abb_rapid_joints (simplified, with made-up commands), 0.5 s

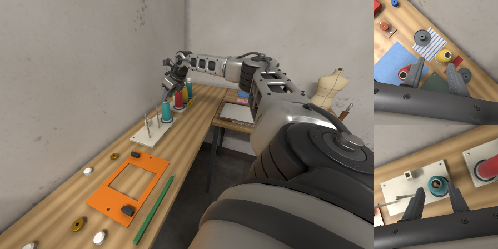R joints 99 67 -102 62 -78 59 -15, 571 -523 939, 50 6 -87, 13 -99 0, 42. L joints 127 78 -111 134 -102 100 96, 366 356 1003, 33 33 -88, 71 -71 0, 42. Torso joints 354. Base. Head -52 36. Camera 94 -69 1243, 50 -64 -59, -79 -62 0
T_ROB_R: MoveAbsJ [99.3,67.1,-101.9,62.3,-78.1,59.4,-14.7], v10, fine, tool0;
T_ROB_R: g_MoveTo 42.1;
T_ROB_L: MoveAbsJ [127.3,78.0,-111.0,133.6,-101.9,100.3,95.7], v10, fine, tool0;
T_ROB_L: g_MoveTo 42.2;
Set_torso [353.8];
Set_base [0.0,0.0,0.0];
Set_head [-52.0,36.0];

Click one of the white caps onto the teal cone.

T_ROB_R: MoveAbsJ [106.6,68.1,-101.3,83.7,-87.6,64.9,6.5], v300, fine, tool0;
T_ROB_L: MoveAbsJ [127.3,78.0,-110.9,133.6,-101.8,100.3,95.7], v10, fine, tool0;
